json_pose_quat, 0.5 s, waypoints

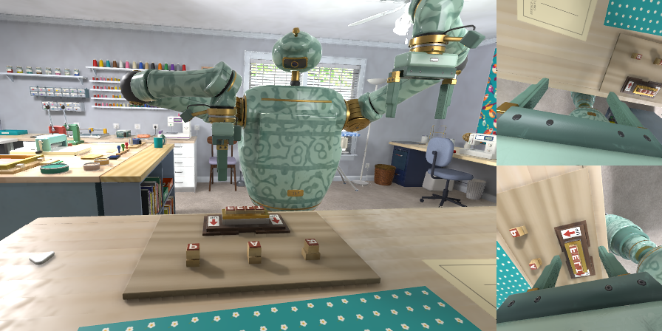R 383 -268 147, 1 0 -100, -100 -3 -1, 70. L 464 158 303, -1 0 -100, 0 -100 0, 110. Base. Camera 994 -276 301, -97 12 -22, 11 99 3
{"right": {"position": [0.383, -0.268, 0.147], "rotation": [0.004, -0.718, 0.696, -0.003], "gripper": 0.070}, "left": {"position": [0.464, 0.158, 0.303], "rotation": [0.002, -1.000, -0.001, 0.003], "gripper": 0.110}, "base": [0.000, 0.000, 0.000]}

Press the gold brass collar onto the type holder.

{"right": {"position": [0.376, -0.289, 0.149], "rotation": [0.000, -0.718, 0.696, -0.003]}, "left": {"position": [0.464, 0.159, 0.303]}}
